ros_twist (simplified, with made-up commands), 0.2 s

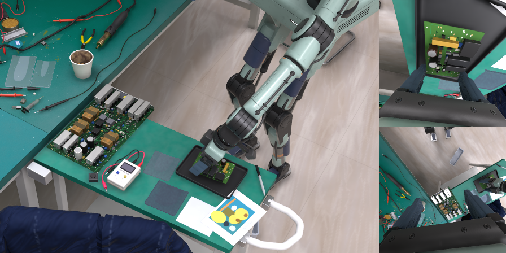R 427 -49 398, 0 0 -100, 0 100 0, 94. L 570 239 32, 20 -39 -90, 90 44 0, 74. Camera 1402 1055 1402, -47 -50 -73, -77 64 6

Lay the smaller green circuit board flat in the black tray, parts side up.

right_twist: {linear: {x: 0.000, y: 0.000, z: 0.000}, angular: {x: 0.00, y: 0.00, z: 0.00}}
right_gripper: {position: 0.094}
left_twist: {linear: {x: -0.001, y: 0.000, z: -0.037}, angular: {x: 0.00, y: 0.00, z: 0.00}}
left_gripper: {position: 0.064}
